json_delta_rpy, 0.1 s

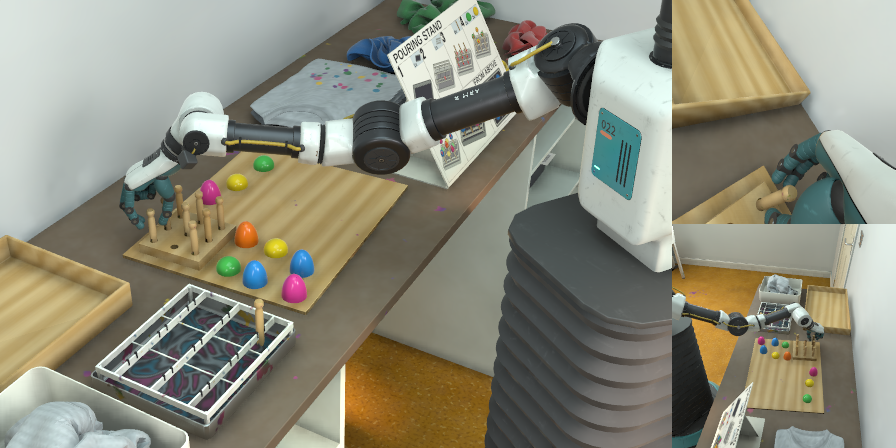R 602 -580 76, 0 1 -100, 93 -37 0, 24, tips 15 27 124, 24 66 126, 7 67 126, -10 40 66, -22 39 59. Base. Camera 921 855 1025, -36 -75 -56, -90 43 0

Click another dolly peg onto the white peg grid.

{"arm": {"grip": 0.16}}
